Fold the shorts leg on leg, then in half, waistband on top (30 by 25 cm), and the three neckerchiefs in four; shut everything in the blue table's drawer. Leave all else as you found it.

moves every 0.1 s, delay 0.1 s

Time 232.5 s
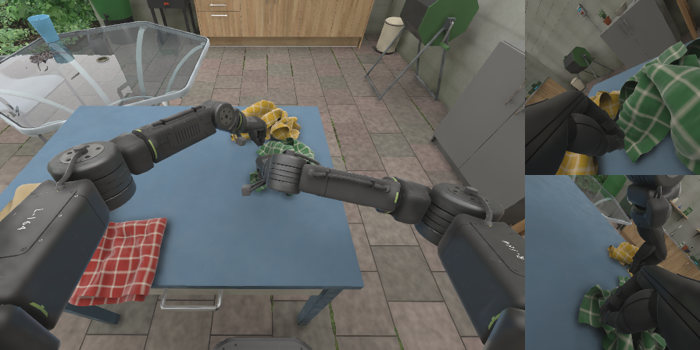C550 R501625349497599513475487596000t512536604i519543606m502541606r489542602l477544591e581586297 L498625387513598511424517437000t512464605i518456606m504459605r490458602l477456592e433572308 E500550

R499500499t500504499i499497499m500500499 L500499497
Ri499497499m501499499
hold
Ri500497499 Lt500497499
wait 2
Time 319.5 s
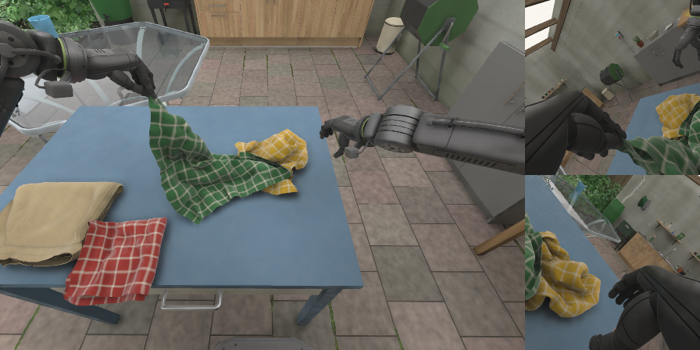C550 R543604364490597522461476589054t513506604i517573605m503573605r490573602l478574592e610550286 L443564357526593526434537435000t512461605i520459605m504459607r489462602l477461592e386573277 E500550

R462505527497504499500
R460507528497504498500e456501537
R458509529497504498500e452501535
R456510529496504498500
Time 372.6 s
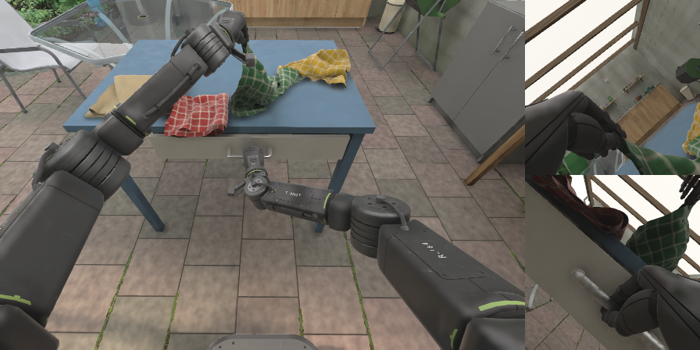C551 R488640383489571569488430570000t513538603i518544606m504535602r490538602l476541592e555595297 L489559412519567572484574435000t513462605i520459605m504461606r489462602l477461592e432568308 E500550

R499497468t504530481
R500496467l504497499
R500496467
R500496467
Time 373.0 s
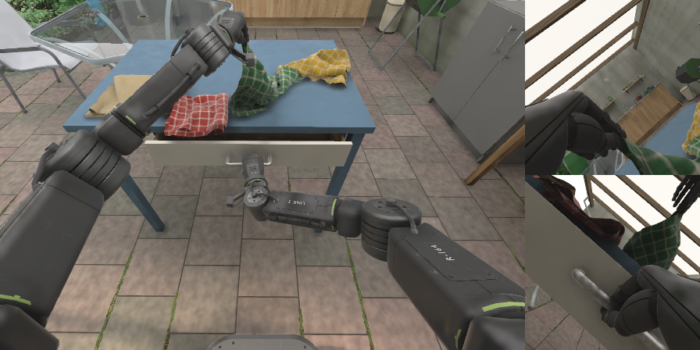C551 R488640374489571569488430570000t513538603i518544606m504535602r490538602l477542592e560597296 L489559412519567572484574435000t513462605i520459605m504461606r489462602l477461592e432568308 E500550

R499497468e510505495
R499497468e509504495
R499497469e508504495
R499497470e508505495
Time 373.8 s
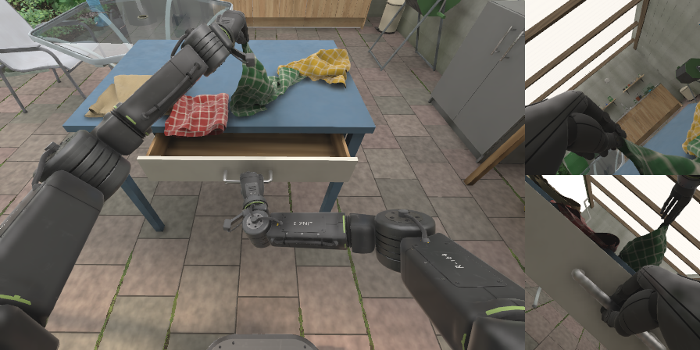C551 R488640358489571569488430570000t513538603i518544606m504535602r490538602l477542592e565601292 L489559412519567572484574435000t513462605i520459605m504461606r489462602l477461592e432568308 E500550

R500496486
hold
R500497494
hold
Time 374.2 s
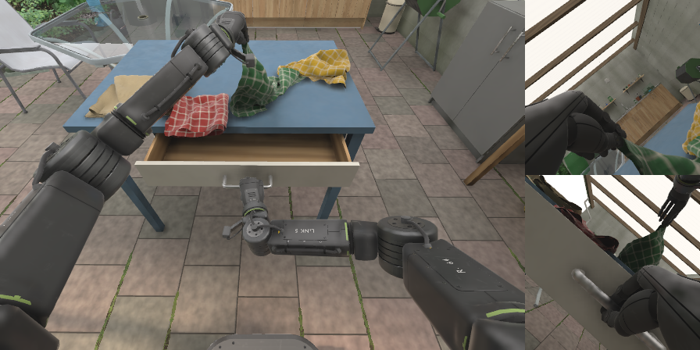C551 R488641354489571569488430570000t513538603i518544606m504535602r490538602l477542592e566602291 L489560412519567572484574435000t513462605i520459605m504461606r489462602l477461592e432568308 E500550

hold
R499497491
R499497486t503528483i498475486l502496498e503508493
R499497480501499500500e505513487
R500497476e507517482
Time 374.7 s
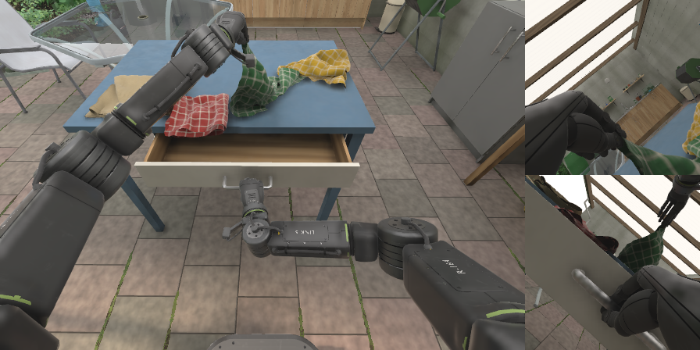C551 R487640353489571569488430570000t513538603i518544606m504535602r490538602l476541592e567604289 L489560412519567572484574435000t513462605i520459605m504461606r489462602l477461592e432568308 E500550

R500497474501499500500e507518480
R500497471500499500500e507519478
R500497470500499500500e507519476
R500497469500498500500e506519474
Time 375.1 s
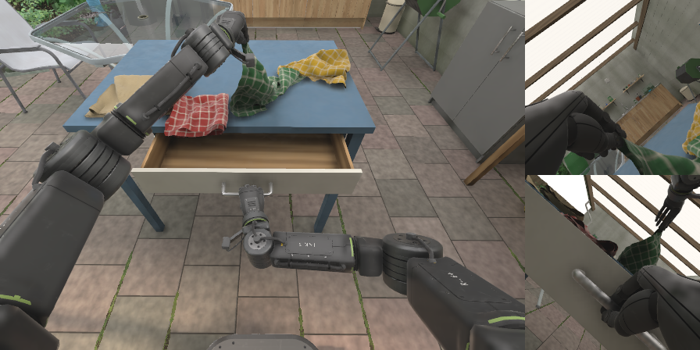C551 R487640345488571569487430570000t513538603i517544606m504535602r490538602l476541592e569610282 L489559412519567572484574435000t513462605i520459605m504461606r489462602l477461592e432568308 E500550

R500498469e505518473
R500498469e504518472
R500498470501499500500e503517472
R500498473501499500500e503516473
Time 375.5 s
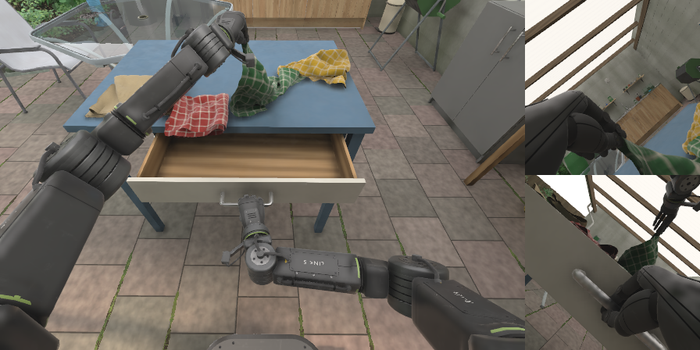C550 R487641337486571569486430570000t513538603i517544606m504535602r490538602l476540591e571616274 L489559412519567572484574435000t513462605i520459605m504461606r489462602l477461592e432568308 E500550

R500498476i498474485l503498499e502513476
R500498479500499500500e502510480
R500498485500499500500e501507487
hold
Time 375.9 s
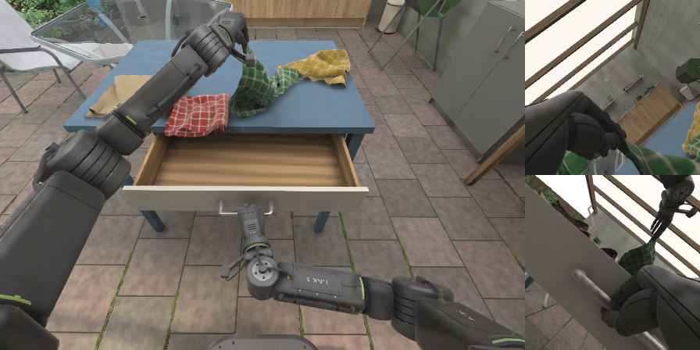C550 R487641330486571569485430569000t513538603i518544606m504535602r490538602l477540591e571620267 L489559413519567572484574435000t513462605i520459605m504461606r489462602l477461592e432568308 E500550

Rt502527484
hold
hold
R500498493
R500498490500499500500
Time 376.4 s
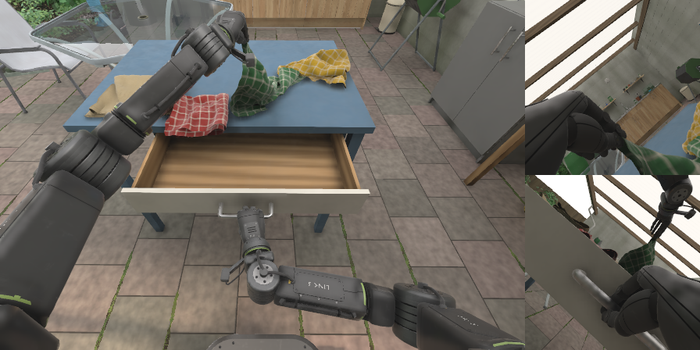C550 R487640330485571569485430569000t513538603i517544606m504535602r490538602l477540591e571620266 L489559413519567572484574435000t513462605i520459605m504461606r489462602l477461592e432568308 E500550

R500498486500498500500l501498499
R500498484
R500498482501498500500
R500498482501498500500e503504488
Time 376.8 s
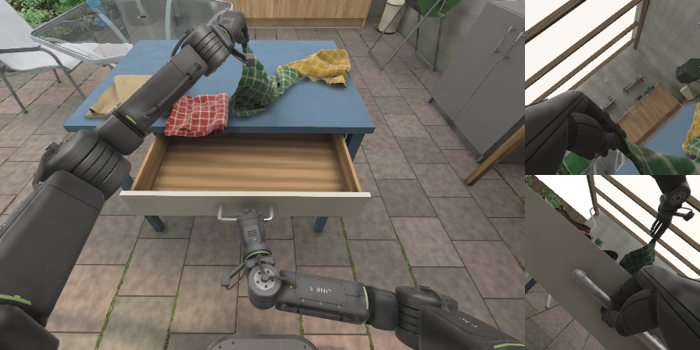C550 R487640326484571569484430569000t513538603i517544606m504535602r490538602l477540591e573620265 L489559413519567572484574435000t513462605i520459605m504461606r489462602l477461592e432568308 E500550

R500498483500498500500e503505486
R500498485500498500500e502505485
hold
hold
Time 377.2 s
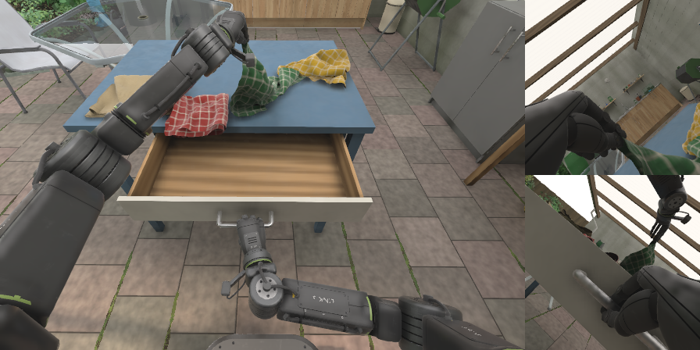C550 R487640323483571569483429569000t513538603i517544606m504535602r490538602l477539591e573622260 L489559413519567572484574435000t513462605i520459605m504461606r489462602l477461592e432568309 E500550

Ri497473484l501499500
R500498495
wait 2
R500498492500498500500
R500498488
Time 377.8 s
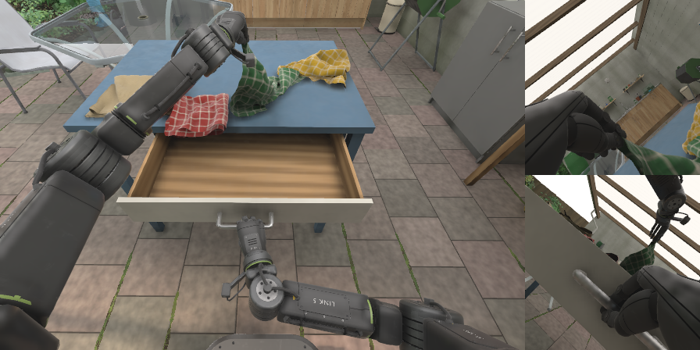C550 R487640322483571569483429569000t513538603i518544606m504535602r490538602l477539591e573622260 L489559413519567572484574435000t513462605i520459605m504461606r489462602l477461592e432568308 E500550

R500498484500497500500
R500498484500497500500t502526485l500499500
R500498487
hold
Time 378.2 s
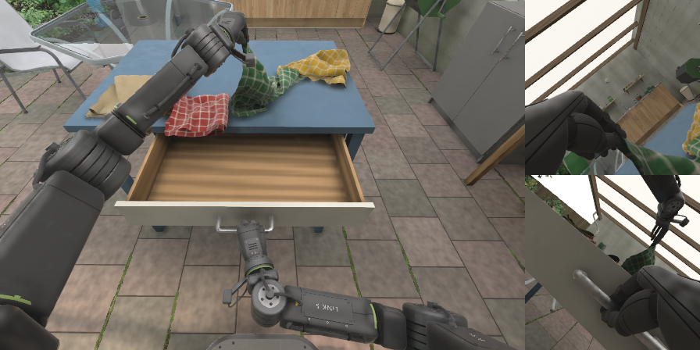C550 R487640319481571568482429568000t514538603i518544606m504535602r490538602l477539591e575622258 L489559413519567572484574435000t513462605i520459605m504461606r489462602l477461592e432568309 E500550

hold
hold
R500498492500498499500
R500498488500497499500
R500498485501496500500
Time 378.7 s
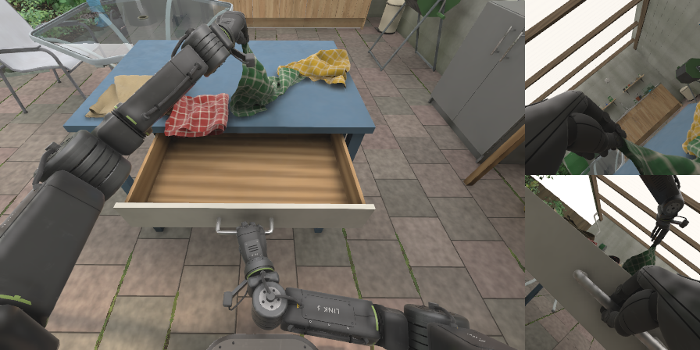C550 R487640317481571568480430568000t514538603i518544606m504535602r490538602l477539591e575622258 L489559413519567572484574435000t513462605i520459605m504461606r489462602l477461592e432568308 E500550

R500498485501496500500
R500498488
hold
hold
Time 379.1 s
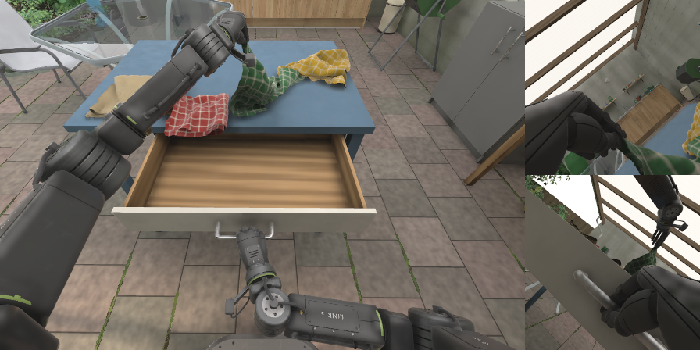C550 R487640315479571567479429567000t514538603i518544606m504534602r490538602l477539591e577622257 L489559413519567572484574435000t513462605i520459605m504461606r489462602l477461592e432568309 E500550

hold
R500499497t500520490i497479489m500497498
R500499498t500507497i499492497m500499499
Rt500499500i500501500m500501500r500501500l500501500
Rt500499500m500502500r500502500l500502500
Rt499498500i500501499m500502500r500503500l500503500
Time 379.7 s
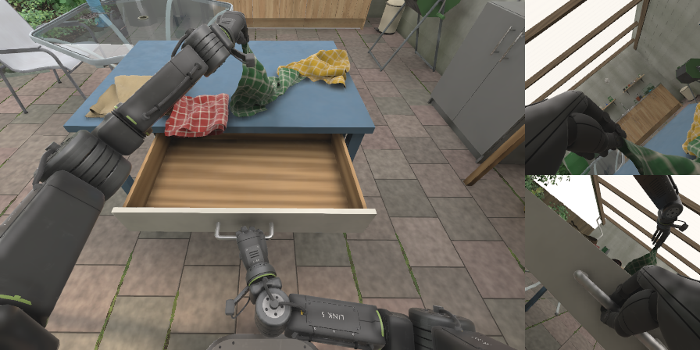C550 R487640315478571567478429567000t514536603i518547606m504535602r490539602l477539591e577622257 L489559413519567572484574435000t513462605i520459605m504461606r489462602l477461592e432568309 E500550

Rt499498500i500501499m500503500r500503500l500503500
Rt499494500i500505499m500509501r500507500l499506500
Rt499486501i500512499m501516503r500513500l500513501
Rt498481502i499515500m500522504r500516500l499519501
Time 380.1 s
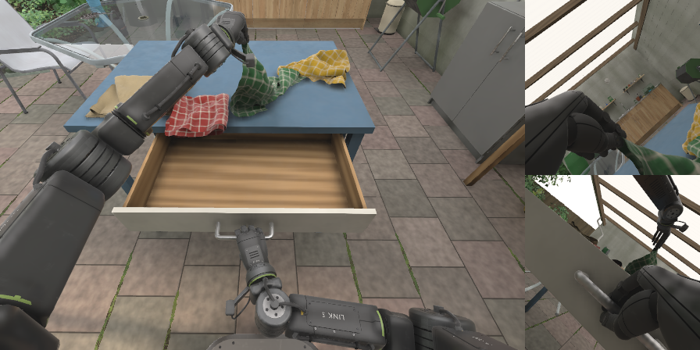C550 R487640315478571567478429567005t514530603i518552605m504544602r490547602l476547592e577622257 L489559413519567572484574435000t513462605i520459605m504461606r489462602l477461592e432568309 E500550

Rt499481501i499515500r500517500l500521500
Rt499488501m499514501l500514500
Ri500504500m499509500r500509500l501508499
hold
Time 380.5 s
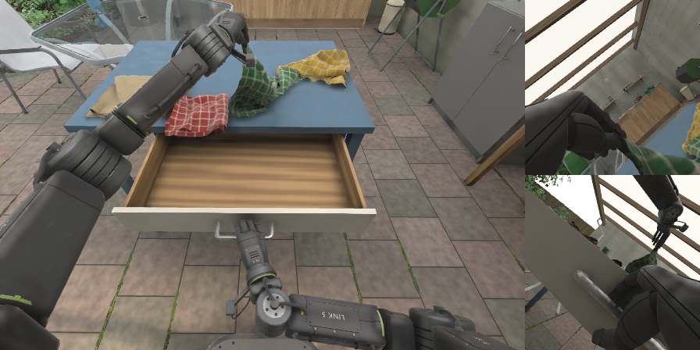C550 R487640315478571567478429567040t512512605i517566605m504564605r490564602l477568592e577622257 L489559413519567572484574435000t513462605i520459605m504461606r489462602l477461592e432568309 E500550

hold
R502494493
R504488487
R505481486500499500500
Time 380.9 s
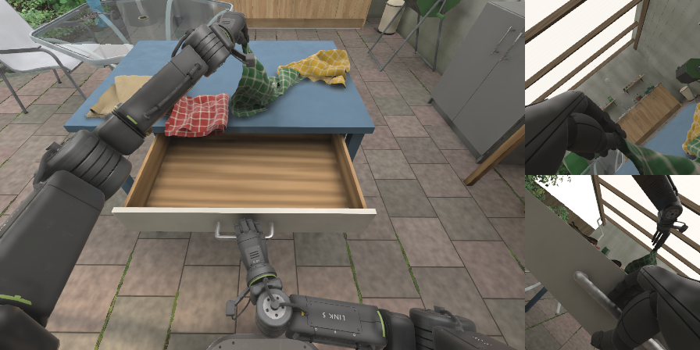C550 R487639313478571567478429567042t512512605i518567605m504567605r490567602l477569591e578622257 L489559413519567572484574435000t513462605i520459605m504461606r489462602l477461592e432568309 E500550

R506477490e509496502
R506471495500498500500e509494507
R505466498500497500500e509494509
R505463499500496500500e507497501
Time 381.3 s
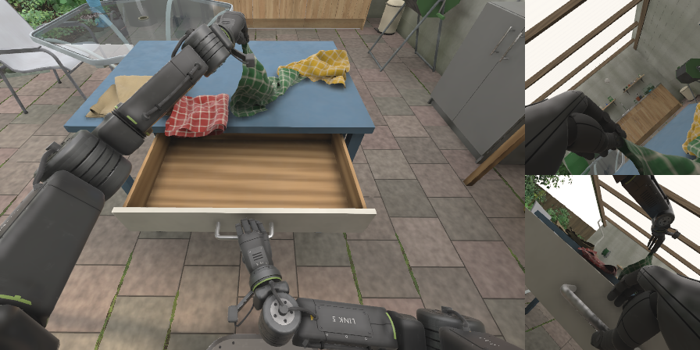C550 R489630311477571567477429567042t512512605i518567605m504567605r490567602l477569591e581621258 L489559413519567572484574435000t513462605i520459605m504461606r489462602l477461592e432568309 E500550

R506461501500496500500e506498499
R508462506500497500500e507495505
R511464515501497500500
R515467526501497500500
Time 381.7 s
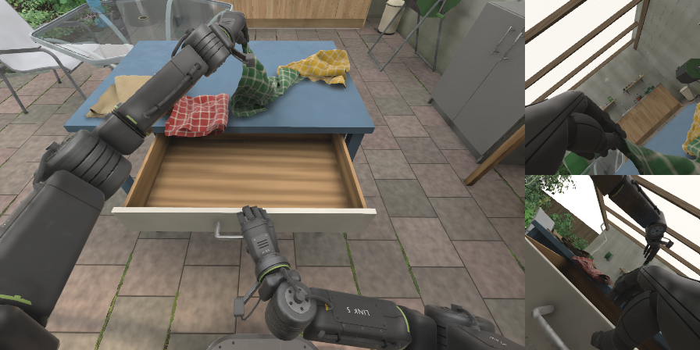C550 R491618313474571565474430566042t512512605i518567605m504567605r490567602l477569591e583619259 L489559413519567572484574435000t513462605i520459605m504461606r489462602l477461592e432568309 E500550

R518469535
R521471539500498500500
R523473539499498500500e521472527
R525475538498499499500e524470524
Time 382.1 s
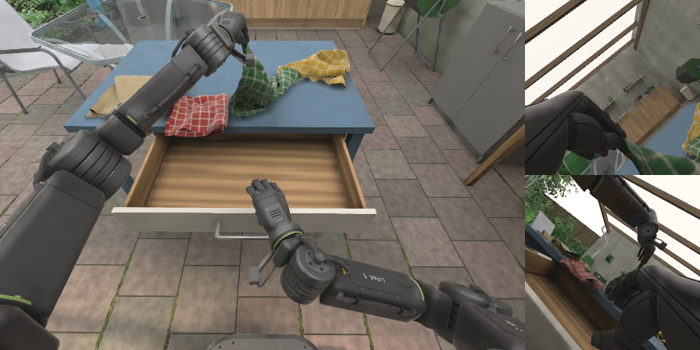C550 R497609323473571565472430565042t512512605i518567605m504567605r490567602l477569591e587614265 L489559413519567572484574435000t513462605i520459605m504461606r489462602l477461592e432568309 E500550

R527477538498499499500e524469521
R529479538e525469516
R530481537498499499500
R531482535
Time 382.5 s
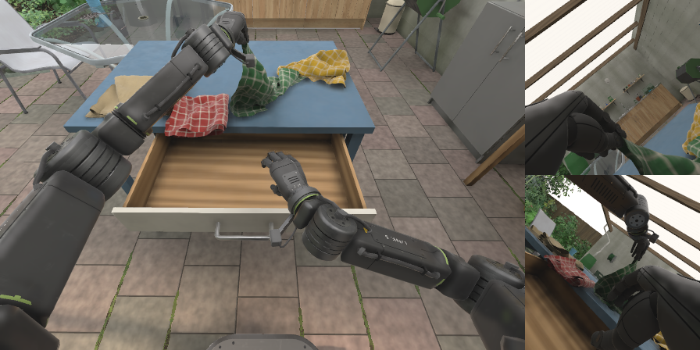C550 R507601338472573562470432567042t512512605i518567605m504567605r490567602l477569591e598601273 L489559413519567572484574435000t513462605i520459605m504461606r489462602l477461592e432568309 E500550

R531484532498500499500
R531485529498501499500
R530487526497501499500
R530488523497501499500
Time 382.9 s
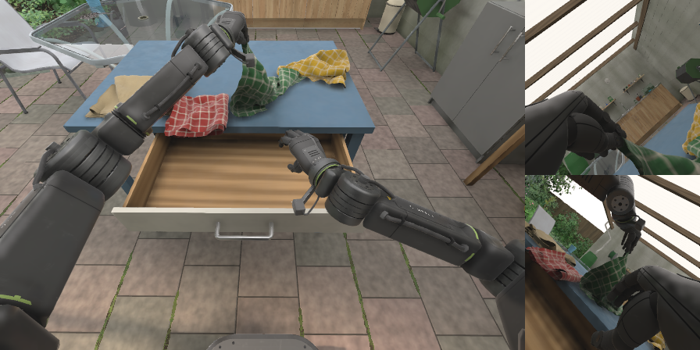C550 R517597348473575560469434569042t512512605i518567605m504567605r490567602l477569591e604592275 L489559413519567572484574435000t513462605i520459605m504461606r489462602l477461592e432568309 E500550

R529489521497501499500
R527491519497501498500
R525492516
R523494514498501499500
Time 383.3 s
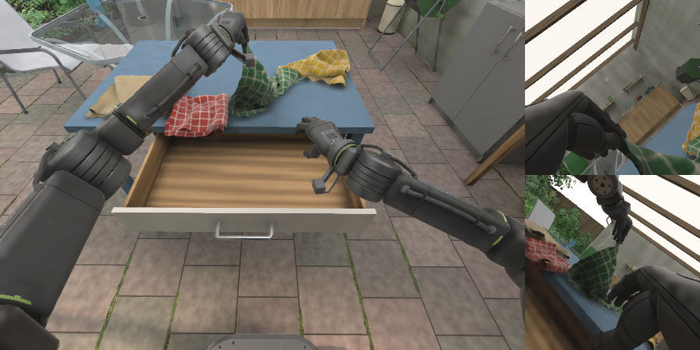C550 R527594355475578558469437571042t512512605i518567605m504567605r490567602l477569591e609585274 L489559413519567572484574435000t513462605i520459605m504461606r489462602l477461592e432568309 E500550

R519494511
R513496507499500499500
hold
R502499500
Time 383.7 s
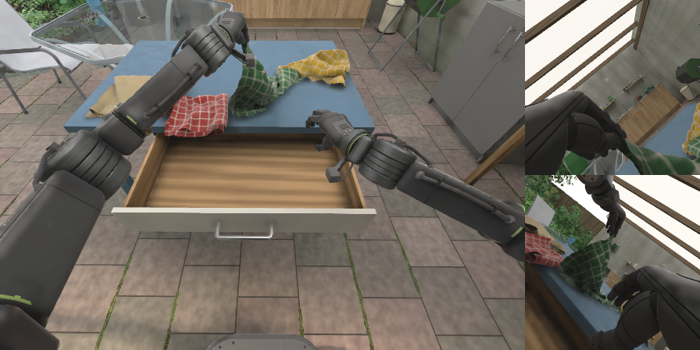C550 R532593358476579557469438572042t512512605i518567605m504567605r490567602l477569591e612582273 L489559413519567572484574435000t513462605i520459605m504461606r489462602l477461592e432568309 E500550

hold
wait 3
R498500499
hold
hold
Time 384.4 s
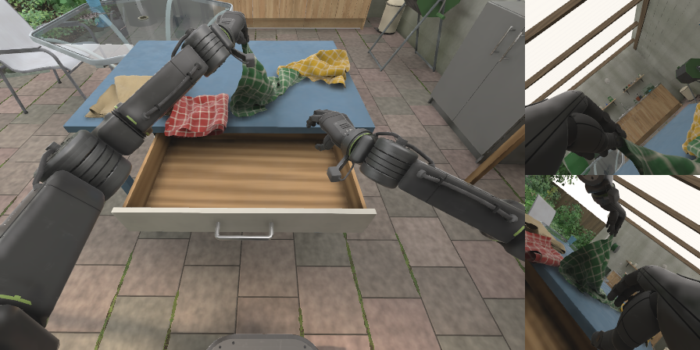C550 R532593358476579557468438572042t512512605i518567605m504567605r490567602l477569591e612582273 L489559413519567572484574435000t513462605i520459605m504461606r489462602l477461592e432568309 E500550

hold
hold
R499497498e500496502 L500497499
R499492498e500490502 L499492499e502492500
R499484499e500483501 L499484499e501484500
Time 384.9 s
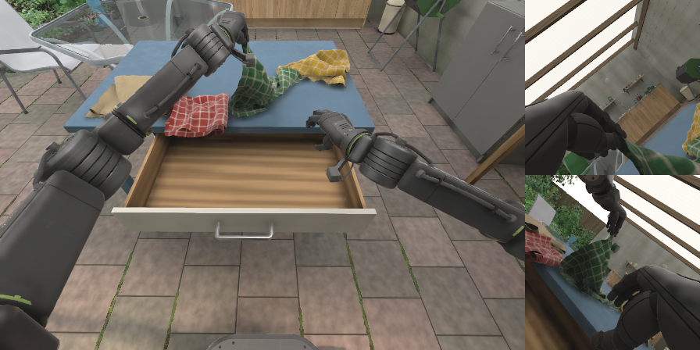C550 R532593358476579557468438572042t512512605i518567605m504567605r490567602l477569591e612582273 L489559413519567572484574435000t513462605i520459605m504461606r489462602l477461592e432568309 E500550

R499476499e499476501 L499476498e501476500
R499469499e499471502 L499469498e501470501
R500465499e500469502 L500465498e502468501
R500467499e500470502 L499466499e502469501
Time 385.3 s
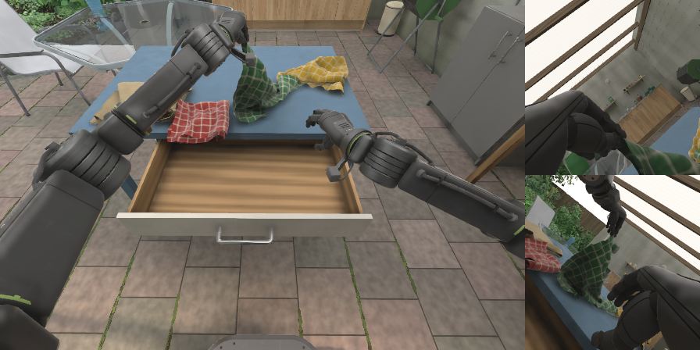C550 R532592358476579557468438572042t512512605i518567605m504567605r490567602l477569591e612581274 L489558413519567572484574435000t513462605i520459605m504461606r489462602l477461592e432567309 E500550

R500470499e499472502 L500470499e502471501
R499473499e499474501 L499473499e502473500
R499473499e499474501 L499473498e502473500
R499471499e499473501 L499472498e501472500
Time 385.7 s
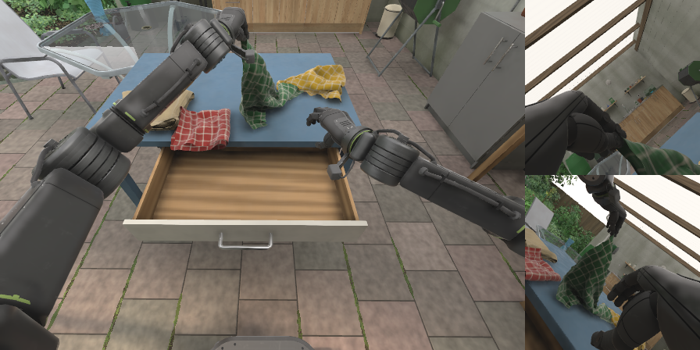C550 R532591358476579557468438572042t512512605i518567605m504567605r490567602l477569591e612581274 L489558413519567572484574435000t513462605i520459605m504461606r489462602l477461592e432567309 E500550

R499472499e499473501 L499472498e501472500
R499473499e499473501 L499473499e502472500
R499477499e499475500 L499477499e502475500
R500484499e499482499 L500484499e502482500
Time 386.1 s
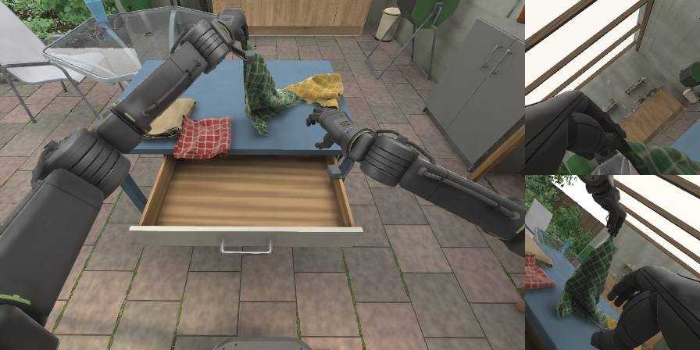C550 R532592358476579557468438572042t512512605i518567605m504567605r490567602l477569591e612581274 L489558413519567572484574435000t513462605i520459605m504461606r489462602l477461592e432567309 E500550

Re499491500
hold
hold
hold
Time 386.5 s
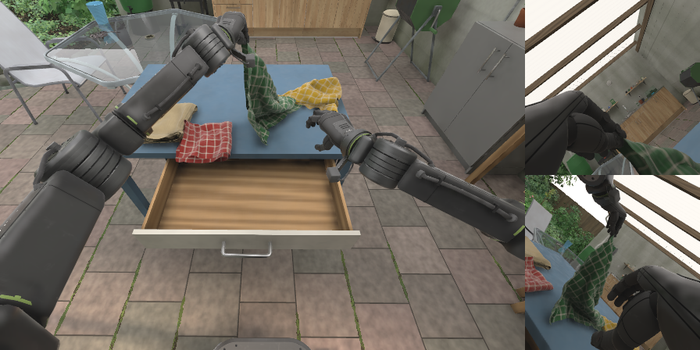C550 R532593358476579557468438572042t512512605i518567605m504567605r490567602l477569591e612581273 L489559413519567572484574435000t513462605i520459605m504461606r489462602l477461592e432568309 E500550

R499499498
hold
B504498500
B512494500
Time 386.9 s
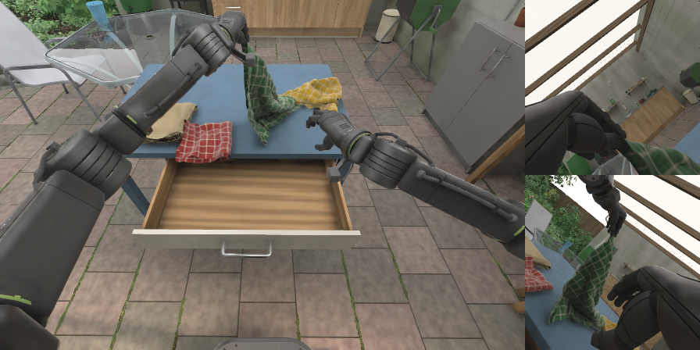C550 R532593358476579557468438572042t512512605i518567605m504567605r490567602l477569591e612582274 L489559413519567572484574435000t513462605i520459605m504461606r489462602l477461592e432568309 E500550

B522488500
B532483499
B541478499
B547475499
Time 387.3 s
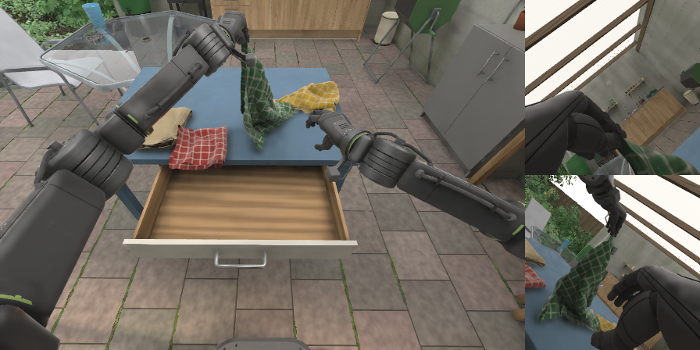C550 R532593358476579557468438572042t512512605i518567605m504567605r490567602l477569591e612582274 L489559414519567572484574435000t513462605i520459605m504461606r489462602l477461592e433568310 E500550

B551473499
B552473499
B551473499
B547475499
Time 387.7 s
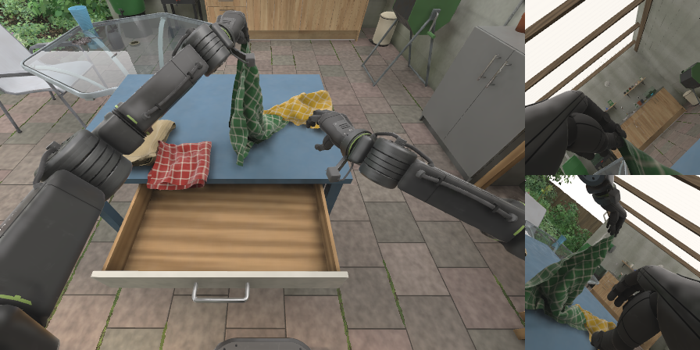C550 R532593357476579557468438572042t512512605i518567605m504567605r490567602l477569591e612582273 L489559413519567572484574435000t513462605i520459605m504461606r489462602l477461592e432568309 E500550

B542478499
B534482500
L497498496 B524487500
B514493500
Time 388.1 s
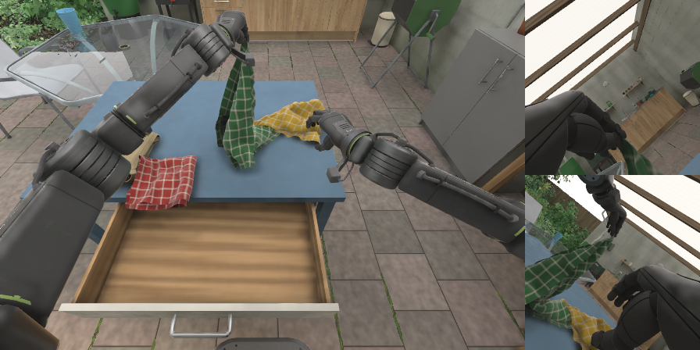C551 R532593357476579556469439572042t512512605i518567605m504567605r490567602l477569591e611581272 L488559412518567572484574435000t513462605i520459605m504461606r489462602l477461592e431568307 E500550

hold
hold
hold
hold
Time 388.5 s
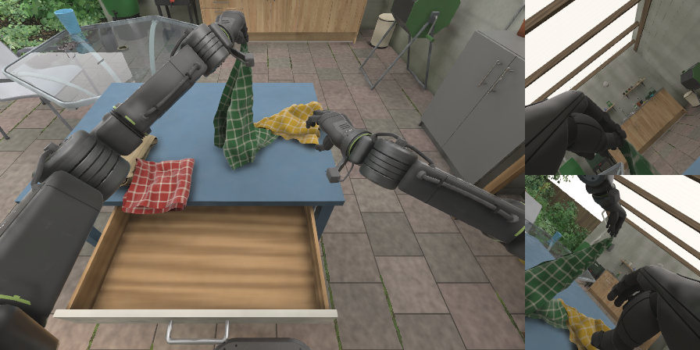C550 R532592357476579557468438572042t512512605i518567605m504567605r490567602l477569591e612582274 L489559413519567572484574435000t513462605i520459605m504461606r489462602l477461592e432568309 E500550

hold
hold
hold
hold
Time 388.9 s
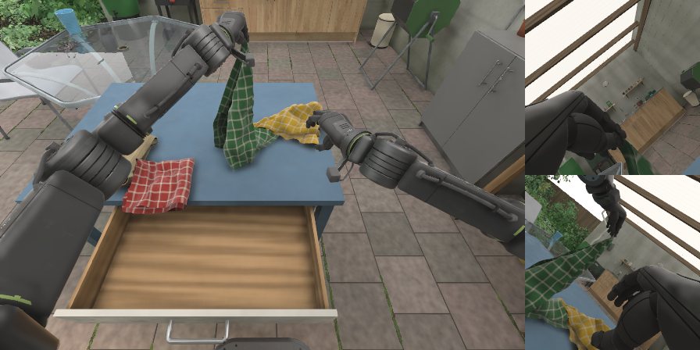C550 R532593357476579557468438572042t512512605i518567605m504567605r490567602l477569591e612581273 L489559413519567572484574435000t513462605i520459605m504461606r489462602l477461592e432568309 E500550

hold
hold
hold
hold
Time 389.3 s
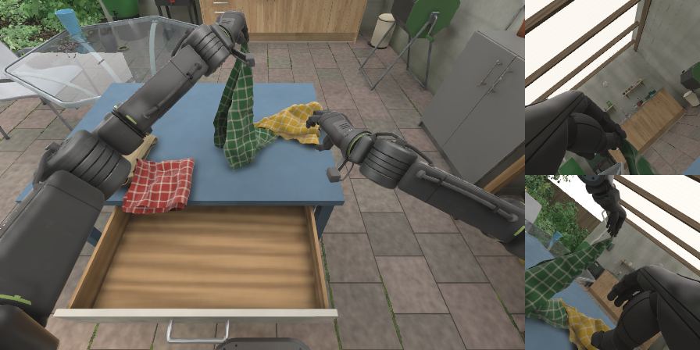C550 R532593358476579557468438572042t512512605i518567605m504567605r490567602l477569591e612582273 L489559413519567572484574435000t513462605i520459605m504461606r489462602l477461592e432568309 E500550

hold
hold
hold
hold
R501500497500502502500t500504499i500498500m500498500r500498500l500496500 L500495497
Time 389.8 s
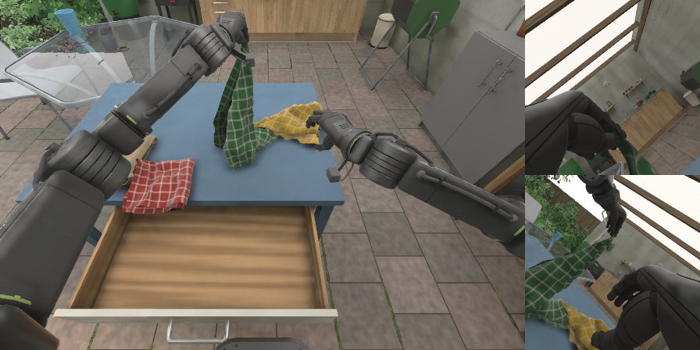C550 R532593358476579557468438572042t512512605i518567605m504567605r490567602l477569591e612582273 L489559413519567572484574435000t513462605i520459605m504461606r489462602l477461592e432568309 E500550

R503500496499504505500t500506499i500495500m500495500r500495500l500494500 L501492495
R505501494498506508500t500505500r500495500 L502487492501500500500
R506501493498507509500t500501500i500500501m500501500 L503485491501499500500
R506502492497508510500t501505500i500498500m500499500 L503484490
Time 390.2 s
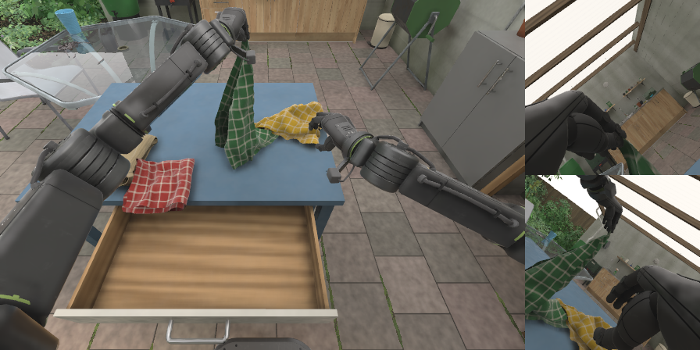C550 R533593356473578557477438575033t512517604i517563605m504563605r490562602l477563591e612583271 L489556411519567572484575435000t513462605i520459605m504461606r489462602l477461592e431567309 E500550

R507502491497509511500t500501500m500498500 L504483489501499500500
R507503491497510513500t500503500i500497500m500498500 L504482488502499500500
R507504490497510513500t500508498i500494499m500497499 L504481487
R508505490497511514500t500499500i501500500m500499500 L505480486502499499500
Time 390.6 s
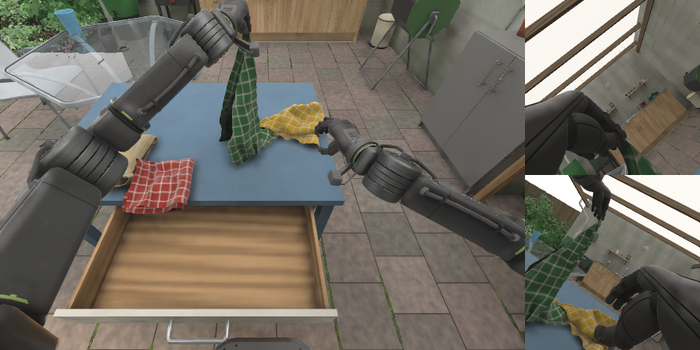C550 R536594354469576557494438579026t513521604i517559605m504561605r490562602l477563591e613587267 L491550408518565573485576436000t513462605i520459605m504461606r489462602l477461592e431566309 E500550

R508505490497512515500i500501500 L505479485
R508505490496513516500 L506478485502499499500
R507506490496513516500i500501500 L506478484
R507507490496513516500 L506478483502499500500
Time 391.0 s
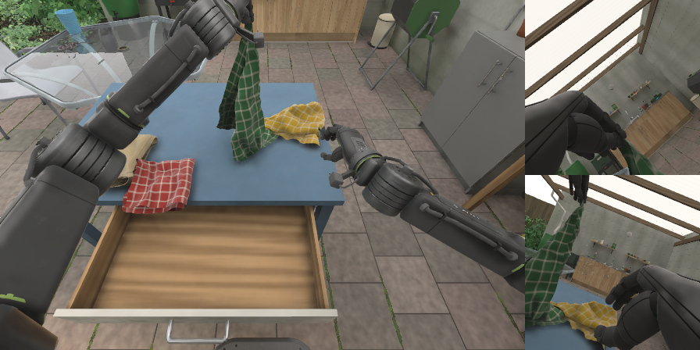C550 R538596351463572559516443580029t513519604i518560605m504561605r490562602l477563591e612592263 L493543403518564575486577438000t513462605i520459605m504461606r489462602l477461592e431565309 E500550

R507508490496513516500e495513490 L506479483
R506507490496513517500 L507480482502499500500
R506508491496513517500 L508480482
R505509491496513517500 L508481481502499499500e500492501
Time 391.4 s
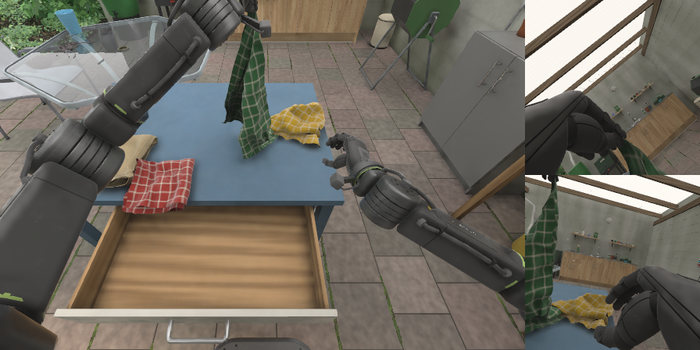C550 R540599348459567561538452579029t513518604i518560605m504561605r490562602l477563591e610596259 L495537398517563576487578439000t513462605i520459605m504461606r489462602l477461592e431563310 E500550

R505509491496514517500 L507481481502499499500e500492501
R504509491496514517500 L507482481502498500500
R504510492496514517500 L507483481502498500500
R504510492496513516500 L508483481502498500500
